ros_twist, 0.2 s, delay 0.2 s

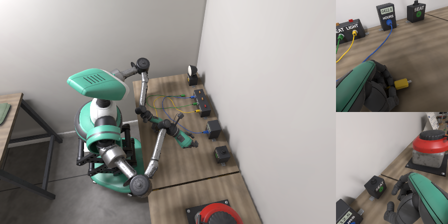R 568 -250 173, 69 19 -70, 26 -97 0, 7, tips 18 31 106, 18 63 108, 6 44 74, -10 40 66, -22 39 60. L 386 -60 -5, 1 -44 -90, -100 0 -1, 0, tips 18 -37 105, 20 -53 107, 6 -43 72, -10 -40 64, -21 -39 58. Base. Camera 312 -731 1185, 11 57 -81, 98 -20 0

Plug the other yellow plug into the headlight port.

right_twist: {linear: {x: 0.000, y: 0.000, z: 0.000}, angular: {x: 0.00, y: 0.00, z: 0.00}}
right_gripper: {position: 0.007}
right_thumb: {thumb_x: 0.000, thumb_y: 0.000, thumb_z: 0.000}
right_index: {index_x: 0.000, index_y: 0.000, index_z: 0.000}
right_middle: {middle_x: 0.000, middle_y: 0.000, middle_z: 0.000}
right_ring: {ring_x: 0.000, ring_y: 0.000, ring_z: 0.000}
right_little: {little_x: 0.000, little_y: 0.000, little_z: 0.000}
left_twist: {linear: {x: 0.034, y: 0.069, z: 0.117}, angular: {x: -0.04, y: 0.01, z: 0.33}}
left_gripper: {position: 0.000}
left_thumb: {thumb_x: -0.003, thumb_y: 0.013, thumb_z: 0.007}
left_index: {index_x: -0.004, index_y: -0.009, index_z: 0.007}
left_middle: {middle_x: 0.000, middle_y: 0.000, middle_z: -0.009}
left_ring: {ring_x: 0.000, ring_y: 0.000, ring_z: -0.007}
left_little: {little_x: 0.000, little_y: 0.000, little_z: 0.000}
cmd_vel: {linear: {x: 0.000, y: 0.000}, angular: {z: 0.00}}
